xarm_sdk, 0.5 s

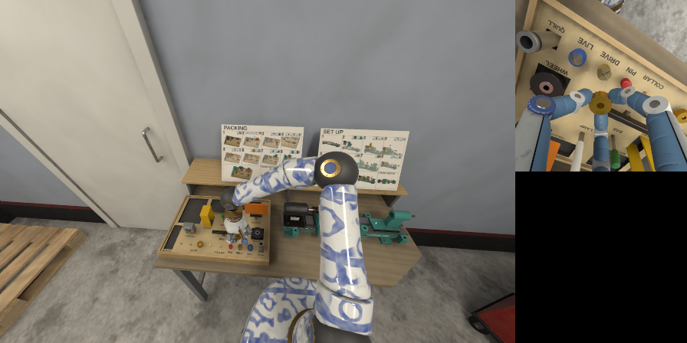R 378 264 115, 0 -1 -100, 0 100 -1, 22, tips 0 -20 146, 17 9 146, -16 9 146. Base. Head 4 42. Camera 24 157 812, 74 5 -67, 7 -100 0
arm.set_servo_cartesian([378.3, 264.3, 115.4, -179.3, 0.1, 180.0])
arm.set_gripper_position(133)
arm.move_thumb(0.0, -20.0, 146.2)
arm.move_index(16.7, 8.9, 146.1)
arm.move_middle(-16.0, 9.2, 145.8)
base.move(0.0, 0.0, 0.0)
head.move(3.9, 42.0)

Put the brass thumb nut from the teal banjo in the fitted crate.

arm.set_servo_cartesian([362.3, 381.4, 93.6, -179.6, 0.6, 184.5])
arm.set_gripper_position(43)
arm.move_thumb(0.0, -9.9, 142.0)
arm.move_index(5.5, 1.0, 140.1)
arm.move_middle(-5.8, 3.5, 140.8)
